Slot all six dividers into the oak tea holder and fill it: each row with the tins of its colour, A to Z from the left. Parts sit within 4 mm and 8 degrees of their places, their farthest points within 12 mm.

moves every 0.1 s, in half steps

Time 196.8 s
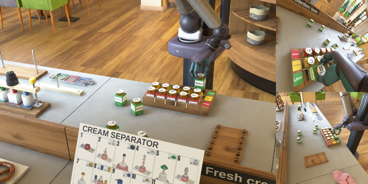C528 R574682625500600500407500463030t515521624i524566625m506567625r490543556l478542551e545564657

R498534501
R498534501
R500538503
R500542503
R500546503
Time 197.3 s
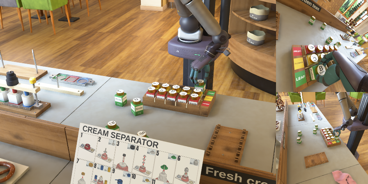C528 R574692625501600500407501463030t515521624i524566625m506567625r490543556l478542551e545570648

R500540503
R500530503
hold
hold
R500502503
hold
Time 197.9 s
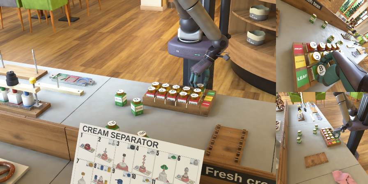C528 R574697625501600500407500463030t515521625i524566625m506567625r490543556l478542551e546575642

hold
R500500503t502512498i499494499m500495499
R498498501t501504500i500498500m500498500
Rt500499500i500501500m500501500
R500494503t500497500i500503500m500503500
R500486503t500496500i500505500m500505500
R498474501t500487499i500517499m500516499r500498504l500500503
R492460499t500491500i499514500m500513500l500499503e487472540
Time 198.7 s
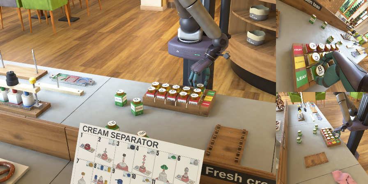C528 R574694624501600500407501463052t515511624i525579625m506579625r490542558l478541553e546573644

R481448490500502500500t500495500r500498506l501498506
R454446471500506500500r500500504l500499503
R427450452500512500500t500501500r500500504l500500503
R405462437500514500500l500500502
R396472432500516500500r500500502
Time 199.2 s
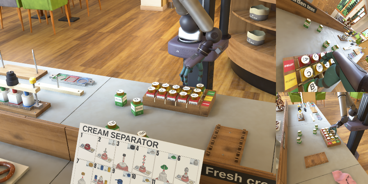C528 R561684616501600500405501469059t515510625i524583626m506583626r490541564l478540558e539566658

R392482427498516501500r500500502
R390486429498516501500l501500501
R389492427498516501500r500499501
R390494429500516500500e455528497
R390498426500516500500l500499501
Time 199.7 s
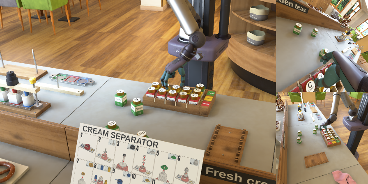C528 R539682600501600500402501480058t515510625i523583626m506583626r490540566l479540559e531568661

R392500427498516501500
R390502429498516501500
R392502427498514501500
R392502427498514501500
R390504426498516501500
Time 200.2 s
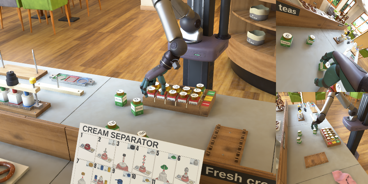C528 R513683582501600500400501492058t515510625i523583626m506583626r490540566l479539560e522577657

R392504427498516501500
R392506427498516501500
R392508427498516501500
R392512427498516501500
R393514429498516501500
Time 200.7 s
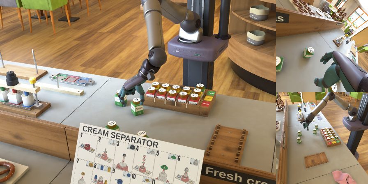C528 R488685565501600501400501505058t515510625i523583626m506583626r490540566l479539560e516591647

R394518427498516501500
R401524432498514501500
R411530437498512501500
R434536457498510501500
R458536473
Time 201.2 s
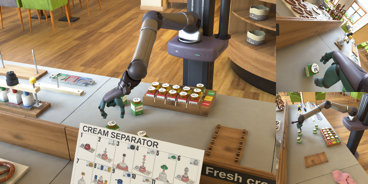C528 R469691552501600501401501515058t515510625i523583626m506583626r490540566l479539560e517613635

R481526487
hold
hold
hold
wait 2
R500512500t500505500i500495500m500495500
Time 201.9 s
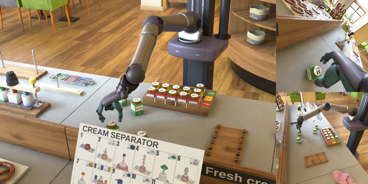C528 R467694551500600500401500515058t515510625i523583626m506583626r490540566l479539560e518618632

R502526499
R502534499i500496500m500495500
R501528502t500504500i500495500m500495500
R500516503t500504500i500495500m500495500
Rt500504500i500494500m500495500
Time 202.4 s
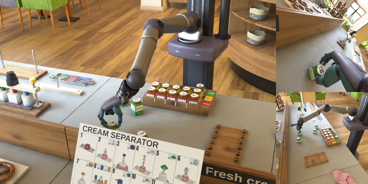C528 R467699550500600500401500515044t515517625i523576626m506575626r490540566l479539560e518622631

Rt500504500i500494500m500495500
R501500502t500504500i500494500m500495500
Rt500505500i500494500m500495500
Rt500505500i500499500m500495500
Rt500501500m500494500
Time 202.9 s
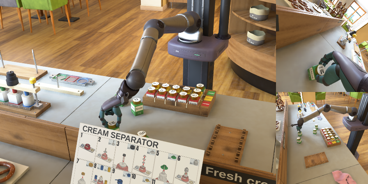C528 R467699550500600500401500515034t515520625i524570626m506569626r490540566l479539560e518622631

R503498503t500506499i499494499m500497499l500500499
R503492503t501511498i499492499m500496498r500500497l501500498
R503484503t501512498m500496498l501500497
R504464507t501513497i500493498m500494498r500500497
R512448514500498500500r500500497l501500497
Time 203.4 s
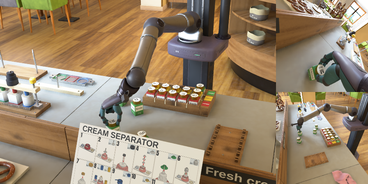C528 R468696551500600500401500515031t515522625i524567626m506568625r490540563l479539557e518621632

R536438532500494500500r500500497
R562438552500490500500r500500497l501501498
R583444574500486500500r500500497l500500498
R593452583500486500500t501514498m500493498l500500498
R597458588500484500500t501515497i499493498r500501498l500501498
